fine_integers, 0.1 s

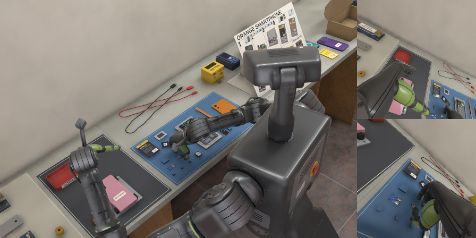R 449 -77 11, 0 0 -100, 99 -17 0, 11, tips 17 29 106, 18 66 107, 6 43 74, -10 40 66, -22 39 60. L 541 193 228, 3 -83 -56, -88 -29 38, 96, tips 15 12 123, 21 -106 124, 4 -106 125, -13 -107 122, -28 -104 102. Base. Camera -269 730 1148, 49 -57 -66, -80 -60 -8
44931,-7657,1148,24047,20206,5,1096,1704,2864,10597,1757,6570,10732,636,4349,7420,-981,4000,6575,-2156,3902,5953,54122,19254,22841,19377,-11270,6346,9600,1502,1198,12309,2111,-10566,12424,398,-10619,12530,-1256,-10689,12155,-2815,-10437,10222,0,0,0

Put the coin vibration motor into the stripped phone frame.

44940,-7638,549,24048,20209,6,1096,1707,2855,10598,1672,6554,10723,634,4351,7432,-983,4004,6587,-2118,3898,5876,54117,19268,22838,19376,-11269,6342,9600,1500,1195,12310,2112,-10563,12425,398,-10616,12531,-1257,-10692,12153,-2816,-10435,10223,-10,-10,0
